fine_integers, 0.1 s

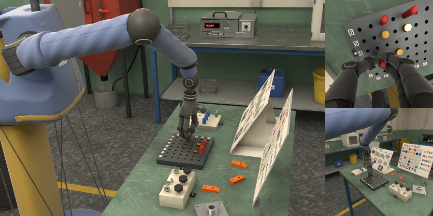R 717 -61 55, -7 -8 -99, -51 -86 11, 0, tips 0 -10 176, 15 7 177, -15 8 177. Base. Camera 871 -1678 945, -15 90 -42, 99 14 -6
71746,-6105,5477,29346,-8021,-617,0,0,-1020,17560,1517,672,17726,-1517,812,17730,0,0,0

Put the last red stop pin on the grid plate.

71733,-6030,5054,29288,-8006,-584,0,0,-801,17475,1517,527,17631,-1517,581,17623,0,0,1
